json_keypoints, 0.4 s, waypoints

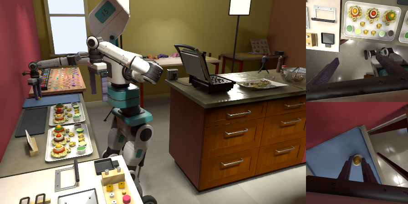R 474 -618 24, 1 0 -100, -73 -69 0, 30. L 330 340 277, 0 0 -100, 0 -100 0, 128. Base. Camera 749 1414 648, -54 -77 -34, -82 57 0
{"right": {"points": [473.1, -618.3, 144.4, 492.3, -601.1, 24.5, 455.7, -635.7, 24.3]}, "left": {"points": [329.7, 340.2, 396.9, 329.8, 266.1, 276.9, 329.7, 414.1, 276.8]}, "base": [0.0, 0.0, 0.000]}

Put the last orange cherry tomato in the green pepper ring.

{"right": {"points": [472.7, -618.7, 142.0, 488.8, -603.7, 22.1, 457.4, -633.5, 22.0]}, "left": {"points": [330.4, 339.4, 397.1, 330.5, 265.3, 277.1, 330.3, 413.3, 277.0]}, "base": [-0.6, 0.0, 0.000]}
